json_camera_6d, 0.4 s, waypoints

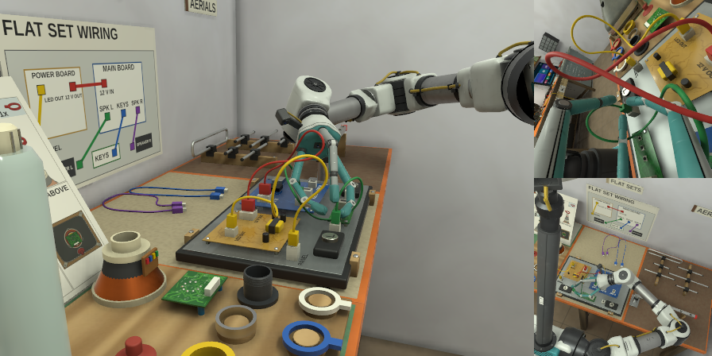R 101 43 666, 5 71 -70, -12 70 70, 25, tips 0 -20 199, 11 6 199, -21 12 200. Base. Camera 1042, 1 -96 -29
{"arm": {"position": [0.101, 0.043, 0.666], "rotation": [-0.992, -0.046, -0.118, -0.116, 0.704, 0.701], "gripper": 0.025, "thumb": [0.000, -0.020, 0.199], "index": [0.011, 0.006, 0.199], "middle": [-0.021, 0.012, 0.200]}, "base": [0.000, 0.000, 0.000]}

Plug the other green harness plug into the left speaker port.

{"arm": {"position": [0.095, -0.031, 0.729], "rotation": [-0.997, 0.007, -0.071, -0.048, 0.675, 0.736], "gripper": 0.026, "thumb": [0.000, -0.020, 0.199], "index": [0.011, 0.006, 0.199], "middle": [-0.022, 0.012, 0.200]}, "base": [0.000, 0.000, 0.000]}
